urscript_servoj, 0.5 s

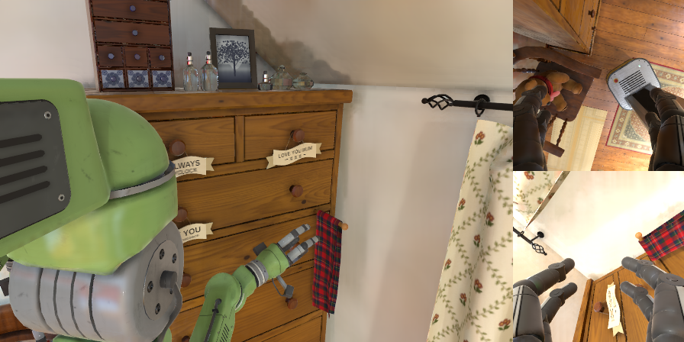R joints -5 4 5 96 74 47 110, 664 -304 1192, 78 -59 22, 51 39 -77, 59, tips 18 -38 147, 18 38 147, -18 38 147, -18 -38 146. L joints 4 -61 81 105 110 164 160, 335 210 1087, 10 -6 -99, -56 -83 0, 126, tips 18 74 147, 18 -74 147, -18 -74 147, -18 74 147. Torso joints 838. Camera -129 -388 1608, 93 25 -28, 26 -96 1
servoj([-0.0794, 0.0684, 0.0833, 1.6678, 1.2973, 0.8285, 1.9174]) # right
rq_move(135) # right
set_thumb([0.018, -0.038, 0.147]) # right
set_index([0.018, 0.038, 0.147]) # right
set_middle([-0.018, 0.038, 0.147]) # right
set_ring([-0.018, -0.038, 0.146]) # right
servoj([0.0620, -1.0696, 1.4076, 1.8266, 1.9130, 2.8565, 2.7930]) # left
rq_move(0) # left
set_thumb([0.018, 0.074, 0.147]) # left
set_index([0.018, -0.074, 0.147]) # left
set_middle([-0.018, -0.074, 0.147]) # left
set_ring([-0.018, 0.074, 0.147]) # left
set_torso([0.838])

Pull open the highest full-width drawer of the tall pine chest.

servoj([0.0632, -0.2065, 0.1929, 1.8635, 1.4360, 0.0552, 1.8634]) # right
set_ring([-0.018, -0.038, 0.147]) # right
servoj([0.0622, -1.0671, 1.4066, 1.8250, 1.9132, 2.8559, 2.7932]) # left
